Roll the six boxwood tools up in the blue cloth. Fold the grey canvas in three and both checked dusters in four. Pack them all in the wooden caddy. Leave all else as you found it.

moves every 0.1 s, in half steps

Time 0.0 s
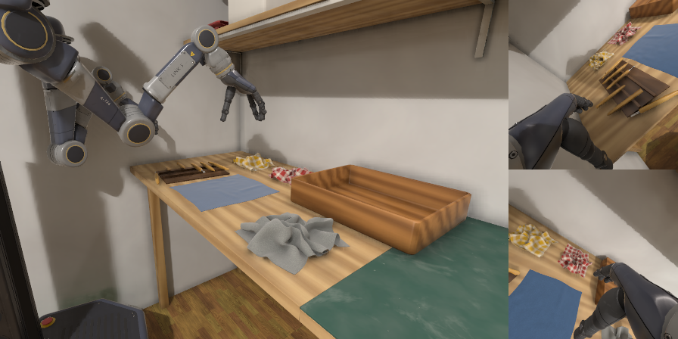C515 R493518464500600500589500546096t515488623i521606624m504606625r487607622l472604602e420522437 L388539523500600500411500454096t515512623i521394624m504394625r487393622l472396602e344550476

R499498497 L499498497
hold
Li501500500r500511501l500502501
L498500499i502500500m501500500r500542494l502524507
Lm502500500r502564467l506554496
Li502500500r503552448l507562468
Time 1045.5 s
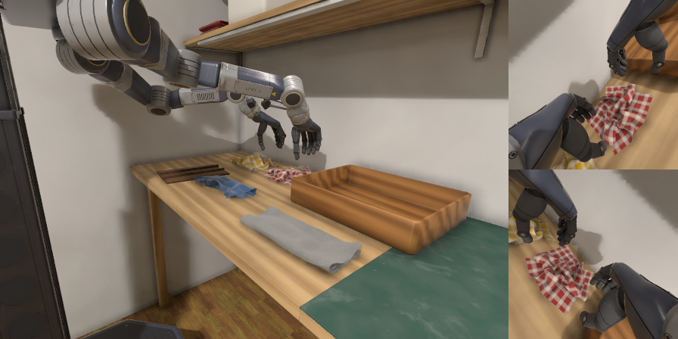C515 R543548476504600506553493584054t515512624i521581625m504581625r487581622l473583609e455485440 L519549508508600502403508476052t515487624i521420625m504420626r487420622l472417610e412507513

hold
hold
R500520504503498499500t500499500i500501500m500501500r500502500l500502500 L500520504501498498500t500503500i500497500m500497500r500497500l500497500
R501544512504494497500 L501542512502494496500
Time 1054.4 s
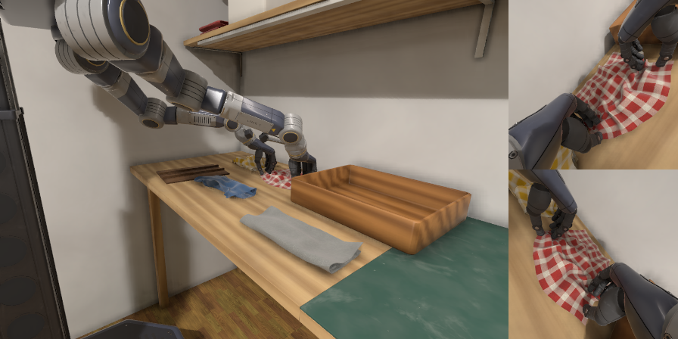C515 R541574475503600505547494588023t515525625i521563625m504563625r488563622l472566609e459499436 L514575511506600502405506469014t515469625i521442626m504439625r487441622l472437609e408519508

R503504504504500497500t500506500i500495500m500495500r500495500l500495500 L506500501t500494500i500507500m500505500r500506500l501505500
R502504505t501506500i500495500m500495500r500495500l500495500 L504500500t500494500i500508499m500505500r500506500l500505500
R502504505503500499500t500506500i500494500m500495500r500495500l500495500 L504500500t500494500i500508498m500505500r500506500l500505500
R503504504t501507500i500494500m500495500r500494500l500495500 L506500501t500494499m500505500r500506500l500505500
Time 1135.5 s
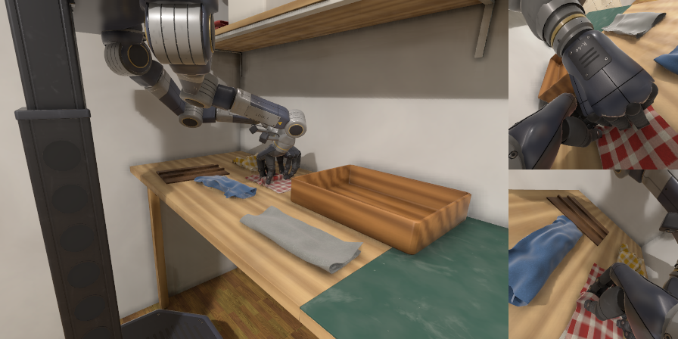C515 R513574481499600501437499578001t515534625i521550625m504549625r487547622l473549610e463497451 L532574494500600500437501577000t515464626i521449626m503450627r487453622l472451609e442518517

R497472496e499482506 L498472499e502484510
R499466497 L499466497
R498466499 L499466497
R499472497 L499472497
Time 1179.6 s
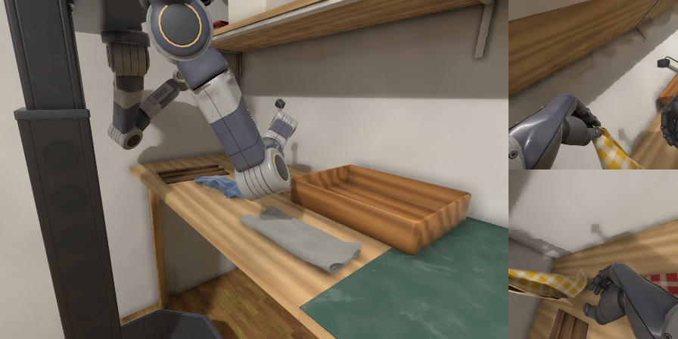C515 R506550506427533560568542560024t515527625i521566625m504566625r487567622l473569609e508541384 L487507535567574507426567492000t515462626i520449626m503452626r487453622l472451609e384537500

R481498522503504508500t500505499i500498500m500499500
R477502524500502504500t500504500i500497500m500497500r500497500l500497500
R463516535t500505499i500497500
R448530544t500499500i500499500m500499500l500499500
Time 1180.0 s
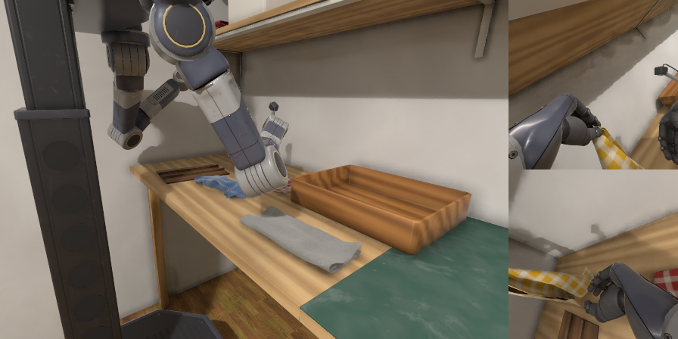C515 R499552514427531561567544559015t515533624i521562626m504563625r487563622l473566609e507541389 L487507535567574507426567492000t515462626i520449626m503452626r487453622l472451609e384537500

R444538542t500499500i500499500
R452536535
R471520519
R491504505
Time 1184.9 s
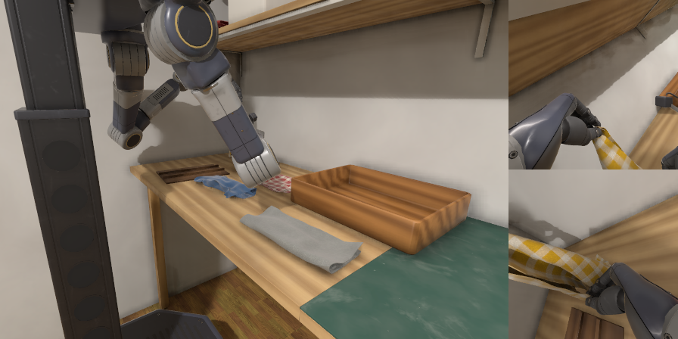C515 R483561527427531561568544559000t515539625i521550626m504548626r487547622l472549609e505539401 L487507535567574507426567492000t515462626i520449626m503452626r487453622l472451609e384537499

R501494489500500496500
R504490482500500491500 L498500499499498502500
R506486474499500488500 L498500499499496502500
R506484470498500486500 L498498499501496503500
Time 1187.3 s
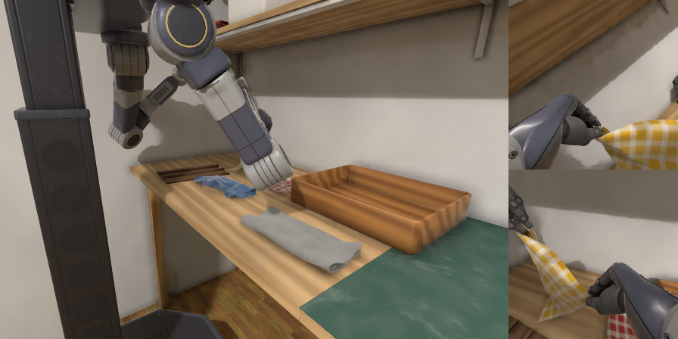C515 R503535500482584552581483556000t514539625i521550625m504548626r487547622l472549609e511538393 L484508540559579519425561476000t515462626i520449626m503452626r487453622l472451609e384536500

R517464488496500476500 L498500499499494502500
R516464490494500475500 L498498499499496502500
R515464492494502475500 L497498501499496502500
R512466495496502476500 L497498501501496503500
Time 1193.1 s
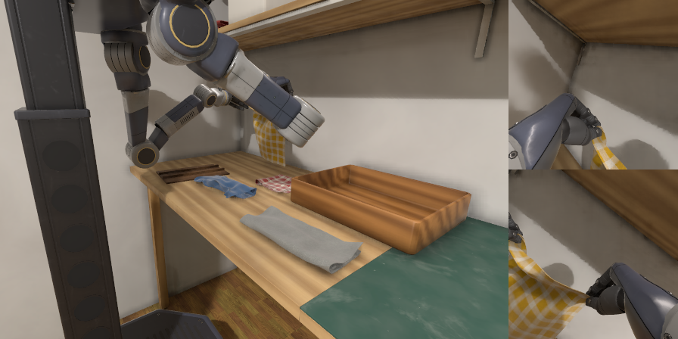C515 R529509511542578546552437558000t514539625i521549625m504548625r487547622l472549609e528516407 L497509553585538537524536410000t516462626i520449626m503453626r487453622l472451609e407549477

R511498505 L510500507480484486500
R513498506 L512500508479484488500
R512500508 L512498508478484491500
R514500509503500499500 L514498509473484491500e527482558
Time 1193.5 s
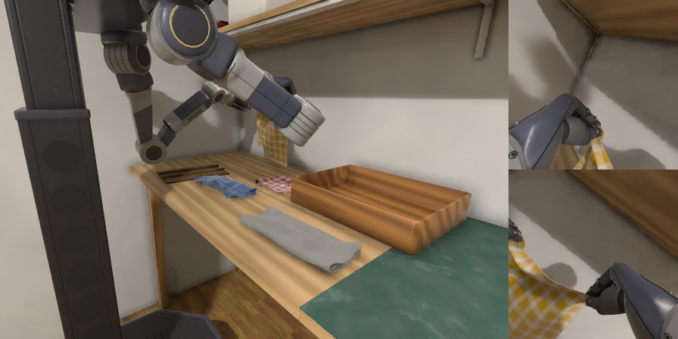C515 R531509513542578547552437558000t514539625i521549625m504548625r487547622l472549609e529515408 L500509555583538542537518409000t516462626i520449626m503453626r487453622l472451609e412547485

R514500509 L513498511472484489500e530480557
R514500509 L513500511470486488500i500511496
R514498509 L514498509469486487500
R514498509501500498500 L514498511469486485500
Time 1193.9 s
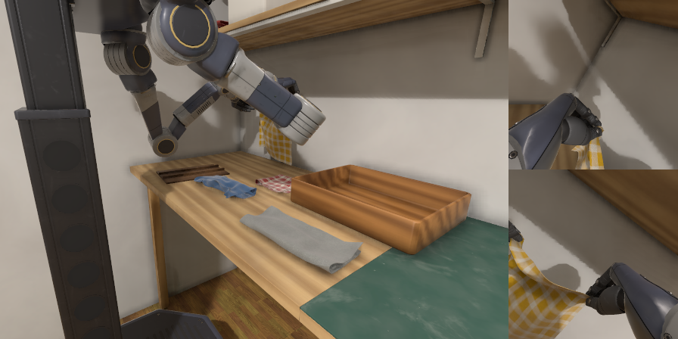C515 R534509515543577547552436557000t514539625i521549625m504548625r487547622l472549609e529515408 L503509558582539542547496412000t516461626i522449626m503453626r487453622l472451609e419543496

R514500507 L514500511469488485500
R514500507 L513498511472490484500
R514498507e506490501 L510498507474490485500
R510498507 L510500507476492486500
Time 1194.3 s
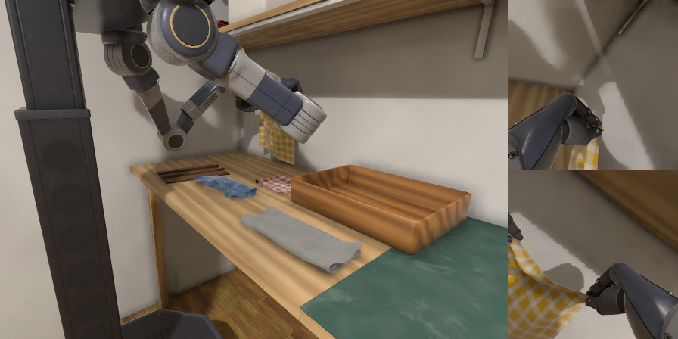C515 R538509518543577547551436557000t514539625i521549625m504548625r487547622l472549609e529514408 L506510561583538541553469421000t516461626i522449626m503453626r487453622l472451609e426539501

R511498505 L508498506479492488500
R506498505 L506498505485494490500
R505498503 L505498504488496492500
L502500501493498497500
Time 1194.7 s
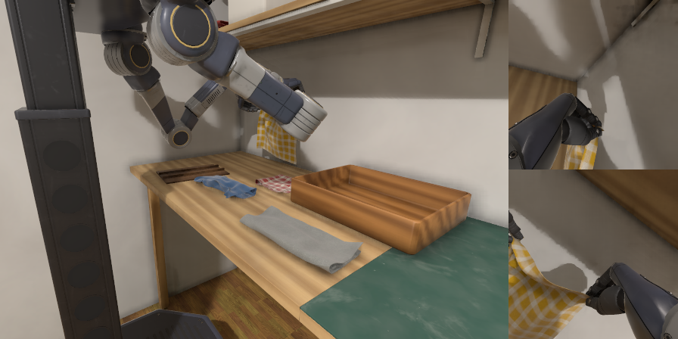C515 R540509519543577547551436557000t514539625i521549625m504548625r487547622l472549609e530513409 L508510563584537540553457427000t516461626i522449626m503453626r487453622l472451609e430537503

hold
hold
hold
hold
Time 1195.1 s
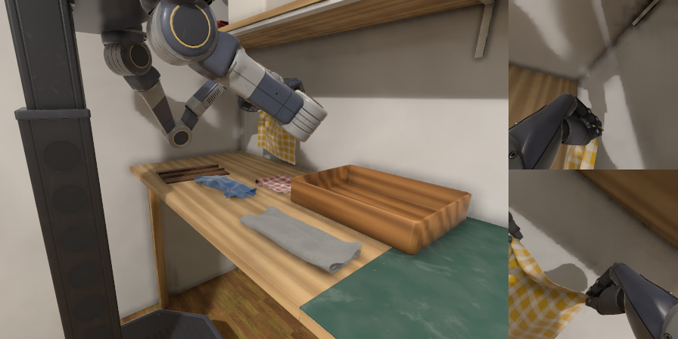C515 R540509519543577547551436557000t514539625i521549625m504548625r487547622l472549609e530513409 L508510562584537540553457427000t516461626i522449626m503453626r487453622l472451609e430536503

hold
hold
hold
hold
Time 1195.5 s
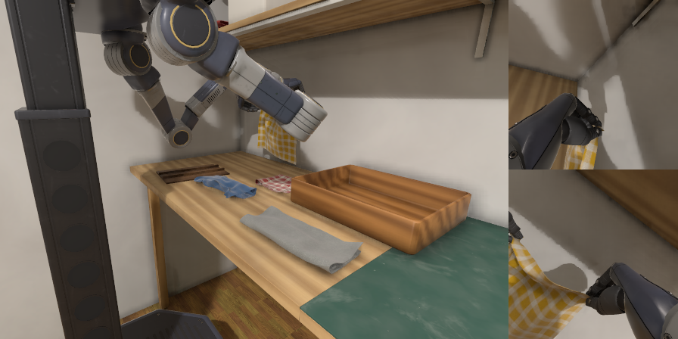C515 R540509519543577547551436557000t514539625i521549625m504548625r487547622l472549609e530513409 L508510562584537540553457427000t516461626i522449626m503453626r487453622l472451609e430536503

hold
hold
hold
hold
hold
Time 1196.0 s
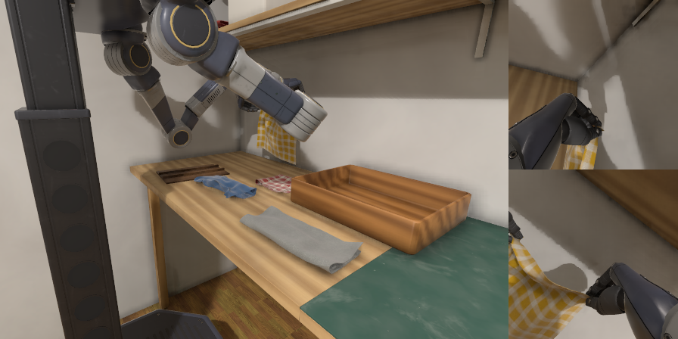C515 R540509519543577547551436557000t514539625i521549625m504548625r487547622l472549609e530513409 L508510562584537540553457427000t516461626i522449626m503453626r487453622l472451609e430536503

R509504504 L507502508
R518510513 L517508519499502502500
R523512518 L523514527e505486518
R525514517 L524516529498504504500
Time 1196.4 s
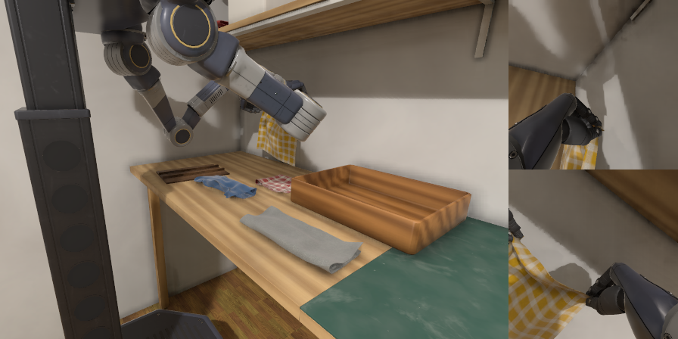C515 R543511522543577547551436557000t514539625i521549625m504548625r487547622l472549609e529513410 L511512566584538539553457427000t516461626i522449626m503453626r487453622l472451609e431535505

R523516513 L517516524498504504500
R514518507 L511516514498504504500
R503520499 L501516503498504504500
R491522491 L490520493500504504500
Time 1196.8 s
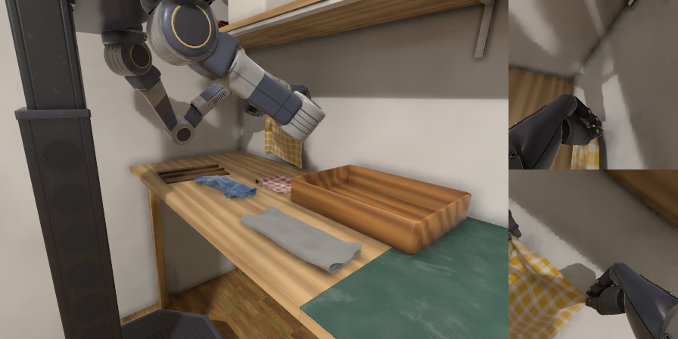C515 R547515524543577547551436557000t514539625i521549625m504548625r487547622l472549609e529514410 L514515570584541536552457426000t516461626i522449626m503453626r487453622l472451609e431534507

R481524484499500502500e498512490 L480522486503506504500
R476524481 L473524482503508504500
R473526478496500503500 L470526483502508505500
R471528477 L469528481502508505500
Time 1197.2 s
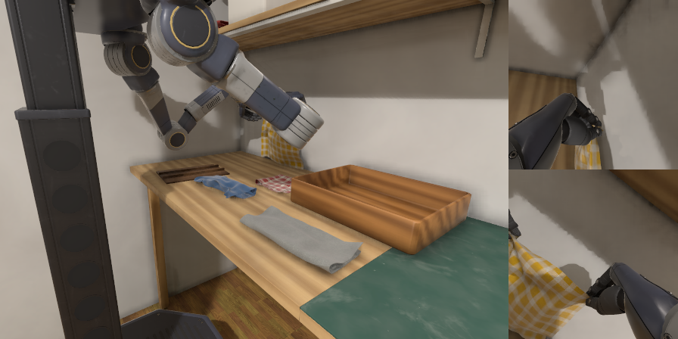C515 R543521521542578547552437557000t514539625i521549625m504548625r487547622l472549609e528517407 L510521568584543532550460423000t516461626i522449626m503453626r487453622l472451609e426539502

R473530478496500503500 L469528481502508505500
R472530480496500503500 L470530479502508505500
R471532477496500503500 L470530479502508505500
R470536474496500505500 L468532478502508505500
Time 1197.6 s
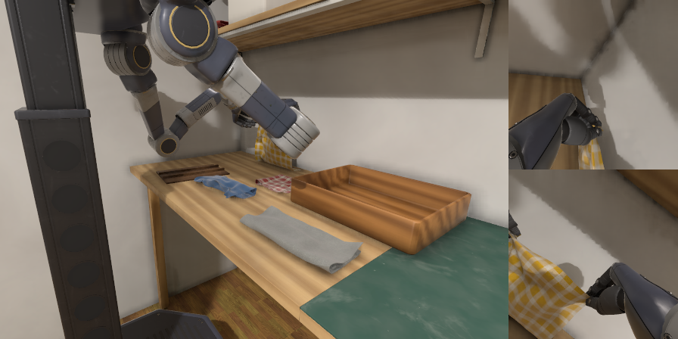C515 R536527517541580545553439559000t514539625i521549625m504548625r487547622l472549609e525523404 L503528563584546527547463420000t516461626i522449626m503453626r487453622l472451609e419544495

R468536475496500505500e492516485 L468532475502510505500
R468536475496500505500 L468532475502510505500
R468534475496500505500 L467532477505510504500
R469534476494500504500 L467532477505510504500
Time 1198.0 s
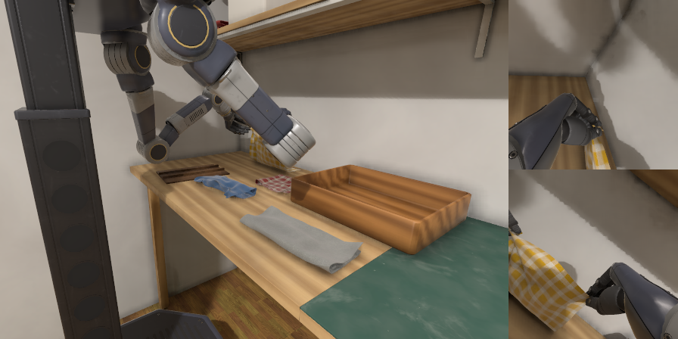C515 R529537511538583542555444561000t514539625i521549625m504548625r487547622l472549609e522527400 L495536558584549521541466415000t516461626i522449626m503453626r487453622l472451609e413548484

R469534476494500504500 L468530475505510504500
R468534475496500505500 L468530475505510504500
R468534475496500505500 L467530477505510504500
R469534476494500504500e487514485 L467530477505512504500
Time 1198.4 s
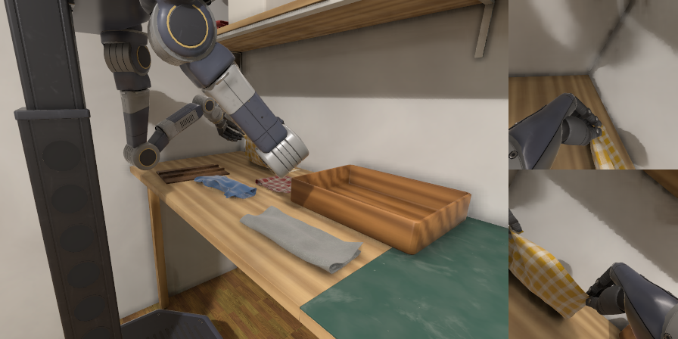C515 R522545506535585539557448564000t514539625i521550625m504548625r487547622l472549609e518532397 L488544553584552516536470411000t516461626i522449626m503453626r487453622l472451609e408550471

R469534476496500505500e489512486 L467530477505512503500
R468534475496500505500 L467528477507512503500
R469532476493500505500 L467526477507512503500
R469532476493500505500 L467526477505512503500
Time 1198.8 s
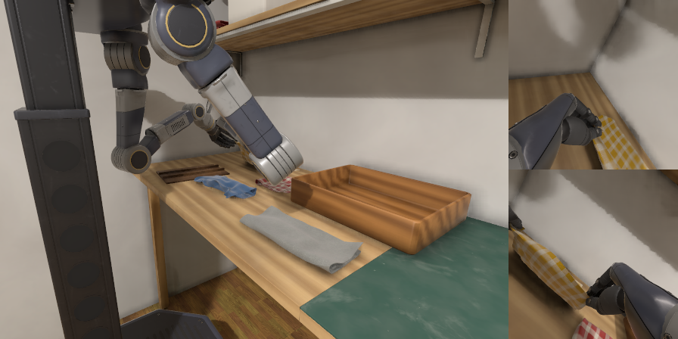C515 R515552501532588535559453566000t514539625i521550625m504548626r487547622l472549609e515535394 L481550548584553511528476407000t516461626i522449626m503453626r487453622l472451609e406550457

R468534475496500505500 L467528477505512503500
R468534475496500505500 L468526475505512503500
R468534475493500505500 L468524475505512503500
R469532476493500505500e487510489 L467524477505512503500
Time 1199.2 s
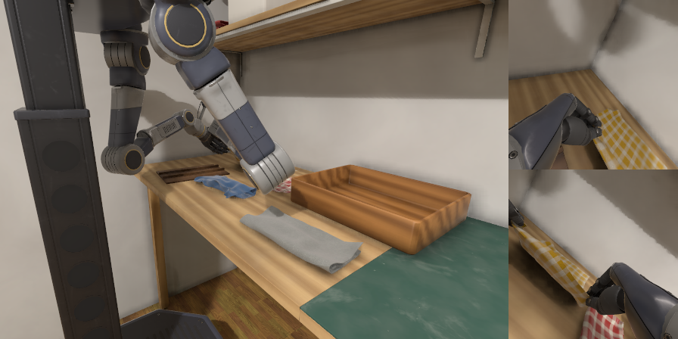C515 R507560495528591531561458567000t514539625i521550625m504548626r487547622l472549609e510539391 L474556542584555505519480404000t516461626i522449626m503453626r487453622l472451609e406548445

R471530477493500505500e488508488 L468522478505510503500e508488461
R471528477496500505500e486510487 L471518477505510503500
R471526477496500505500 L471514477504510502500
R473524478496500505500 L471512477504510502500
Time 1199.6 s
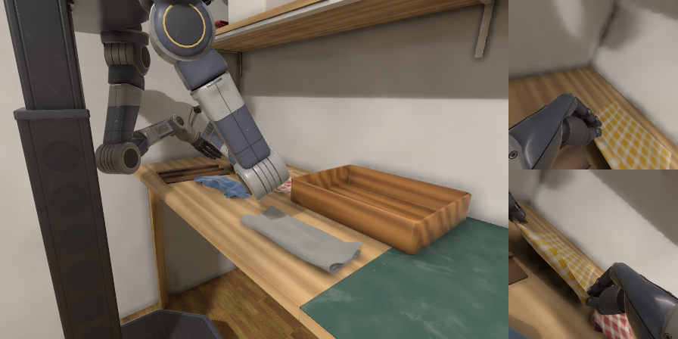C515 R501567491525593528562463569000t514540625i521550625m504548626r487547622l472549609e507541388 L467561538583556501512483402000t516461626i522449626m503453626r487453622l472451609e407545437

R476520481496500503500 L474508481504508500500
R481516484497500501500 L480504486504506500500
R489508490497500501500 L488502492
hold
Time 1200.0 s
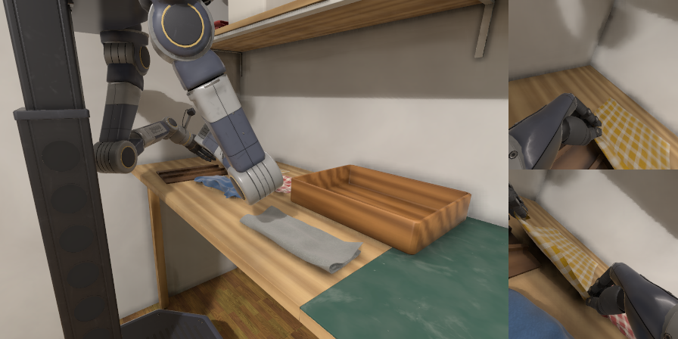C515 R497570488523594526563465570000t514540625i521550625m504548626r487547622l472549609e504543386 L463562534583556499508486401000t516461626i522449626m503453626r487453622l472451609e407543433

hold
hold
R495502496503500499500 L496498494
R491504496504500497500 L494498490
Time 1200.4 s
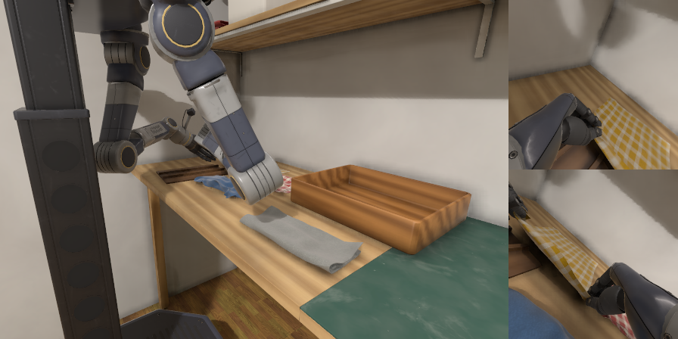C515 R497571487523594526563465570000t514540625i521550625m504548626r487547622l472549609e504543386 L463562534583556499508486401000t516461626i522449626m503453626r487453622l472451609e407543433

R491504496504500497500 L495500488
R492504494504500497500 L496500489m501504498
R494502495t502511496i500496499m500500499r500504500l499504501 L496498494t500488496i498506498m501499499r500496500l500496501
R495498497t502500498i500505500m499508500r500510500l499509501 L495498496t500499498i499494501m500490500r501494499l499491501
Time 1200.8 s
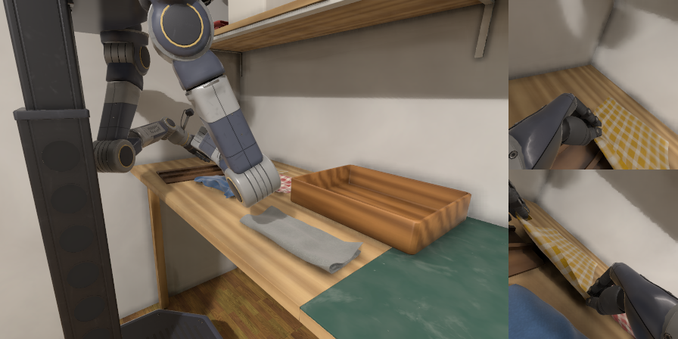C515 R495571487525593528562462569000t514540625i521550625m504548626r487547622l472549609e503543385 L462562532583556499508486401000t516461626i522449626m503453626r487453622l472451609e407542431

Rt501493499i500512501m500511500r500514500l499515501 Lt499507499i499490500m501491499r500489500l500487500
R497498496t501492499i500514501m500512500r501509500l500510500 L496498498t500508499i499488500m500488500r501492500
R497498496t501492500i500508498m500509500r500508500 L495496497i500488499m500491500r500491500
R495496496t500498500i500502499m500502500r500502500l501501499 L495494497t500501500i500498499m500497500r500496500
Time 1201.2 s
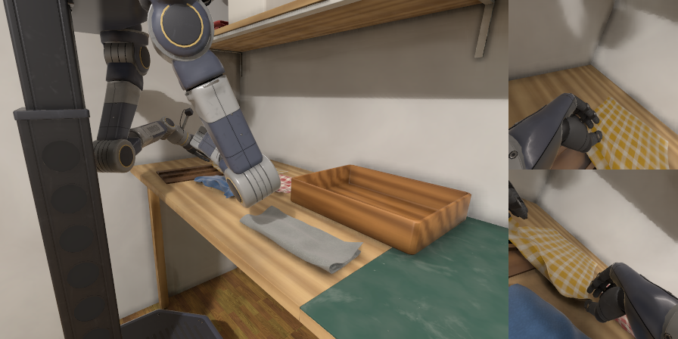C515 R495571486525593528562462569014t515532624i521562626m504561625r488560622l472562610e503544384 L462562532583556499508486401015t515468624i521437626m504440625r488442621l472438609e407542430

R496490494t500493500i500507499m500508500r500509500l501507499 L492492498504504500500t500506500i500494499m500492500r500491500l500492500
R497484492497500501500t500493500i500508500r500508500l501508500 L489486499512508499500t500507500i500495500m500492500r500491500l501491500
R497476492494500504500m500507500l500508500 L489478499520512501500i500494500
R497472492493500505500e510494512 L488476501524516501500m500497500
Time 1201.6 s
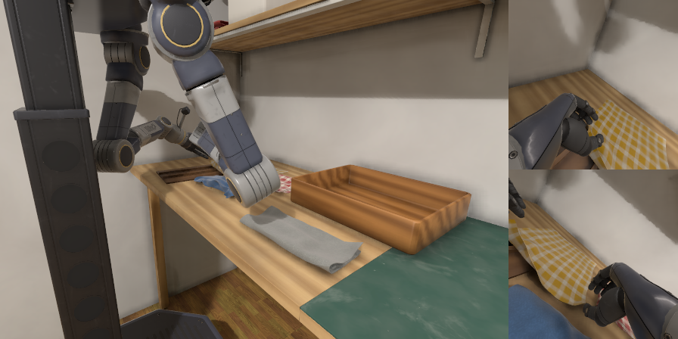C515 R494568485524594526562465570028t515525624i521568625m504568625r487569622l473570609e503544385 L460559532583556499503494400028t515474624i521432626m504431625r488432621l473429609e406542430

R499474493496500505500 L488478501522516500500l500499500
R500478496496500503500 L491482500517512497500
R497488496 L494488499510506498500
R499496497499500502500
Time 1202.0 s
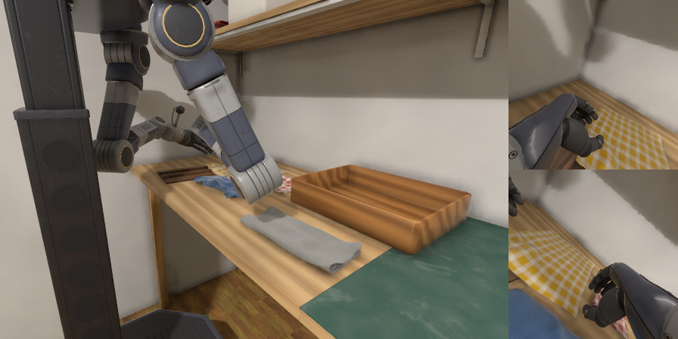C515 R494564484522595523563468571030t515524624i521569625m504569625r487570622l472572609e504543387 L458555532583556499494507400030t515476624i521431625m504431625r488431621l473429609e406542431

hold
hold
hold
R498498499t500499500i500501500m500501500r500501500l500501500 L501500498500502500500i500499500r500499500l500499500
R501496503t500492500i500508500m500508500r500508500l500508500 L504498502500504504500t500508500i500492500m500492500r500492500l500492500
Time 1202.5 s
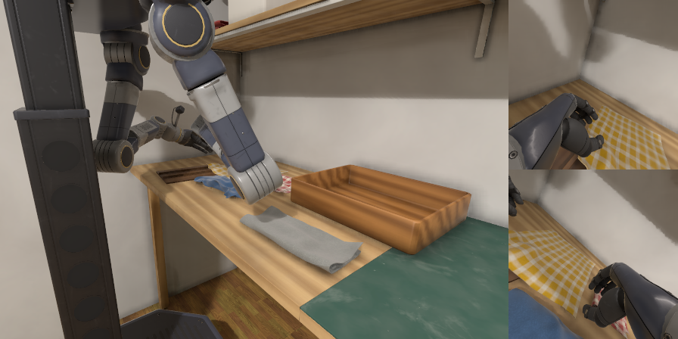C515 R494564484521595523563469571030t515524624i521569625m504570625r487570622l472572609e504543387 L458555532583556498493507401030t515476624i521431625m504431625r488430621l473428609e406542431

R505496507497500501500 L505494507502508510500
R511494510496500503500 L508492511505510512500m500494500
R511492510 L509492513505510513500
R512492512496500503500 L511492514504512515500
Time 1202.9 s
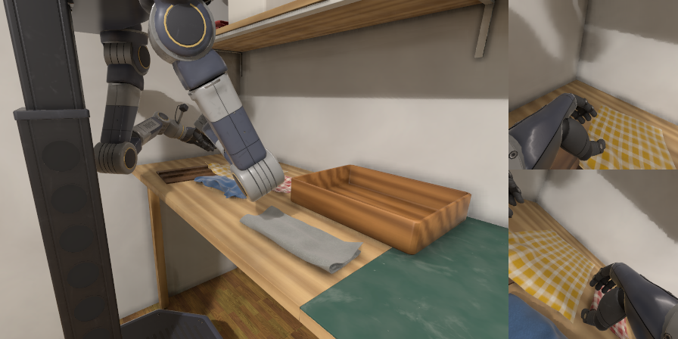C515 R496563486520596521564471571045t515517624i521577625m504577625r487578622l472579609e505542389 L460555535577563494486509401045t515483624i521423626m504423625r488423621l473421609e406545437

R512492512496500503500 L513490515507514517500
R514492513496500503500 L513490515507514517500
R514490513496500505500 L513490515507514517500
R514490513496500505500 L514490516509516518500
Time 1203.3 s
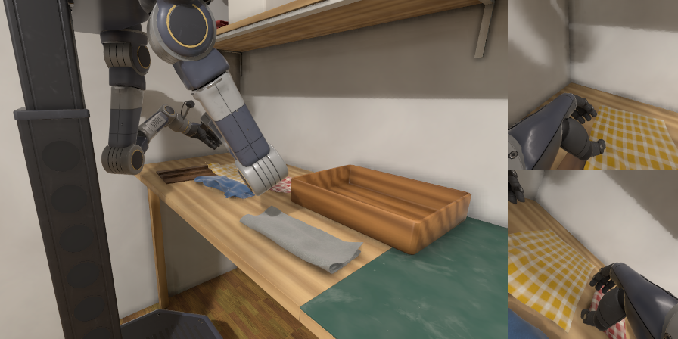C515 R499561489517597518565476572046t515517624i521577625m504577625r487578622l472579609e508540393 L462553538568573490474511404045t515483624i521423626m504423625r488423621l473421609e407548448

R513490515496500503500 L516490517511516519500
R514492516496500503500 L514490516511516519500
R515492514496498505500 L514492513509516518500
R514494513496498505500 L514492511510514516500
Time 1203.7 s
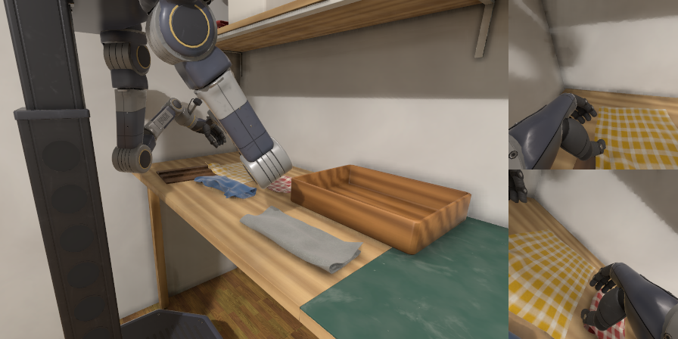C515 R502559493514598514565480573046t515517624i521577625m504577625r487578622l472579609e510537397 L465552542555582488460513409045t515483624i521423626m504423625r488423621l473421609e408550459

R513494515496500503500 L514492509512514517500
R511494514496500503500 L513494506510514516500
R511496514497500505500 L513496506508514515500
R511498514497500505500 L511498505508512515500
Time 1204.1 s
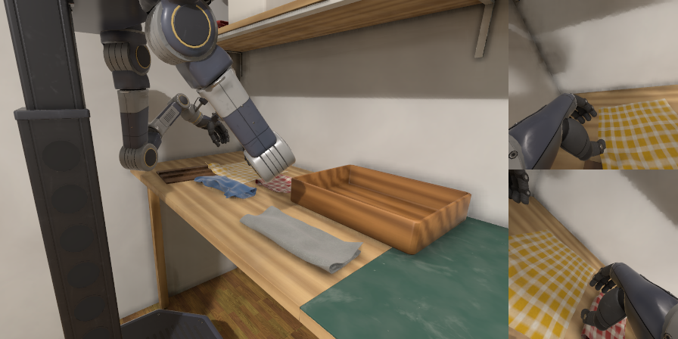C515 R504559496511599511565484574046t515517624i521577625m504577625r487578622l472579609e512535401 L468551544543589489449514415045t515483624i521423626m504423625r488423621l473421609e410550466

R509498513496500503500 L512502503510512516500
R509502513496500503500 L513508502510514516500
R509504513496500503500e510486516 L511510501509514518500
R508504515496500505500 L510514503509514518500
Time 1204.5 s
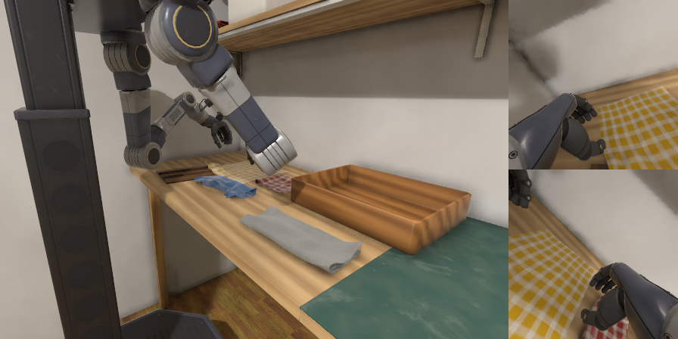C515 R507559499508599509566488574046t515517624i521577625m504577625r487578622l472579609e514532405 L470553545532594491440513421045t515483624i521423626m504423625r488423621l473421609e411550471

R507506517496498505500 L512516503507514517500
R508508515496500503500 L511520501506514519500
R509508513498500504500 L509520500509514518500
R506506514498500504500 L509520500509514518500
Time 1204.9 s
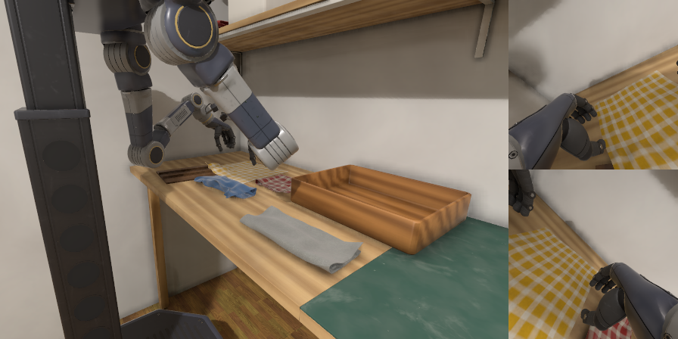C515 R509561504505600505566493575046t515517624i521577625m504577625r487578622l472579609e515530408 L472558546516599495429508430045t515483624i521423626m504423625r488423621l473421609e412550474

R507506512496500503500 L509518500508514515500
R505508512496500503500 L509516500507512512500
R506506510496500503500 L506516501507510512500
R504504506 L504512500506508510500
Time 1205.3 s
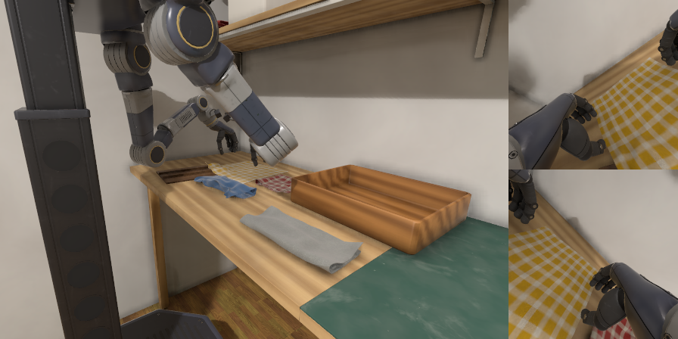C515 R510563507503600502566497575046t515517624i521577625m504577625r487578622l472579609e515528411 L473562547505600499422504437045t515483624i521423626m504423625r488423621l473421609e413549476

R502502505499500502500 L503510499504508506500
R501500503 L502504496503504504500
hold
L499498497500500500500
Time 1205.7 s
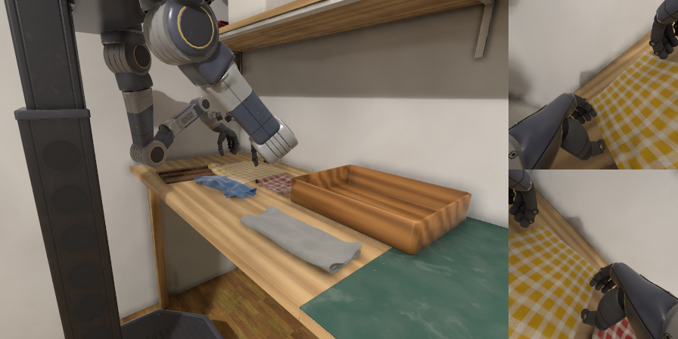C515 R510564508502600501566498575046t515517624i521577625m504577625r487578622l472579609e515528412 L474564547502600501420502440045t515483624i521423626m504423625r488423621l473421609e413549476

hold
R499502497 L498500499
R500510496 L499510497
R501520494 L498520495500498500500
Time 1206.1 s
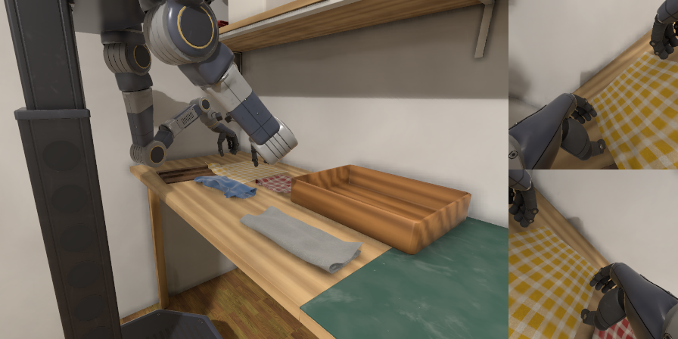C515 R510564508502600502566498575046t515517624i521577625m504577625r487578622l472579609e514528412 L474564547502600501420502440045t515483624i521423626m504423625r488423621l473421609e413549476

R501530494500502500500 L498528495
R501534494 L498532495500498500500
R501530494 L497530496
R503526495 L497526496
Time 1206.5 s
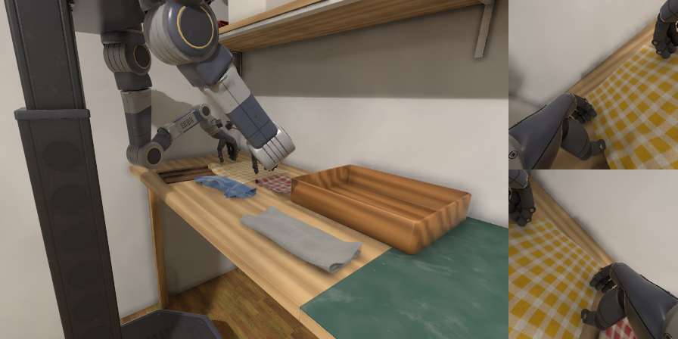C515 R511572507502600501566498575046t515517624i521577625m504577625r487578622l472579609e513530410 L473571547502600501421502439045t515483624i521423626m504423625r488423621l473421609e412550472

R502518496 L499518497
R499512497500502500500e502498501 L499512497
R498510499 L499508497499500502500
R500506500 L499506497
